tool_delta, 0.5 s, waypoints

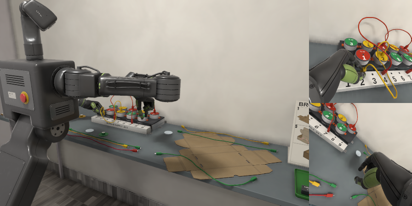R -54 367 1114, 6 100 -4, 51 0 86, 9, tips 15 30 124, 15 64 125, 7 43 74, -10 40 66, -21 39 60. L -357 469 1492, 72 62 -31, -38 -2 -93, 1, tips 14 -35 124, 16 -58 125, 7 -45 63, -10 -43 56, -22 -41 51. Base. Camera 1339, 0 26 97, 100 0 0

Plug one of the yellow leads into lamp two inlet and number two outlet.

R500500500500500500499t500500500i500500500m500500500r500500499l500500500 L496501506499505499499t501493498i501506498m500500501r500501500l500500500 B500500500
